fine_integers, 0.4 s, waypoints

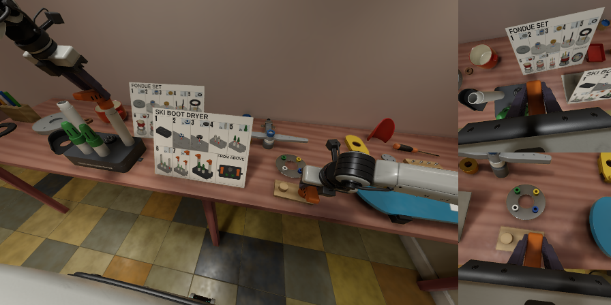R 510 -209 60, 43 -3 -90, -7 -100 0, 35. L 592 579 300, 42 1 -91, 1 -100 0, 35. Base. Head 11 45. Camera 150 16 546, 69 14 -71, 19 -98 0
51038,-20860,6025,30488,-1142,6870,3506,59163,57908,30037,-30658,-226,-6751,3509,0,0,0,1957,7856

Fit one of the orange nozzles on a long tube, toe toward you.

51073,-20857,6088,30498,-1134,6735,2031,59161,57855,29019,-30657,-200,-6760,1986,1,3,-3,1933,7856
